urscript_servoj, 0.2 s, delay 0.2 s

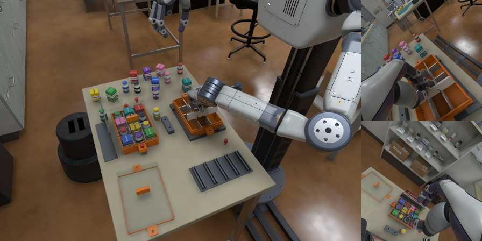R joints 99 19 -77 106 -115 100 -98, 520 11 461, 0 0 -100, 100 0 0, 35, tips 15 22 124, 24 72 125, 6 72 125, -10 40 66, -21 39 60. L joints 42 31 -72 100 81 -56 -44, 387 -14 103, -9 -9 -99, 14 98 -10, 0, tips 15 -40 123, 24 -53 125, 7 -52 125, -10 -43 56, -22 -42 51. Torso joints 879. Base. Camera 769 579 761, -30 -62 -72, -90 43 0
servoj([1.7213, 0.3253, -1.3489, 1.8488, -2.0115, 1.7388, -1.7090]) # right
rq_move(163) # right
set_thumb([0.015, 0.022, 0.124]) # right
set_index([0.024, 0.072, 0.125]) # right
set_middle([0.006, 0.072, 0.125]) # right
set_ring([-0.010, 0.040, 0.066]) # right
set_little([-0.021, 0.039, 0.060]) # right
servoj([0.7398, 0.5377, -1.2599, 1.7488, 1.4052, -0.9854, -0.7613]) # left
rq_move(255) # left
set_thumb([0.015, -0.040, 0.123]) # left
set_index([0.024, -0.053, 0.125]) # left
set_middle([0.007, -0.052, 0.125]) # left
set_ring([-0.010, -0.043, 0.056]) # left
set_little([-0.022, -0.042, 0.051]) # left
set_torso([0.879])
set_base([0.000, 0.000, 0.0000])

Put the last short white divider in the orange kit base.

servoj([1.7218, 0.3243, -1.3489, 1.8495, -2.0113, 1.7398, -1.7077]) # right
set_ring([-0.010, 0.040, 0.065]) # right
servoj([0.7113, 0.5604, -1.2530, 1.7775, 1.3602, -0.9361, -0.7184]) # left
set_thumb([0.014, -0.053, 0.118]) # left
set_index([0.022, -0.047, 0.122]) # left
set_middle([0.005, -0.043, 0.120]) # left
set_ring([-0.010, -0.044, 0.055]) # left
set_base([0.000, 0.000, 0.0001])
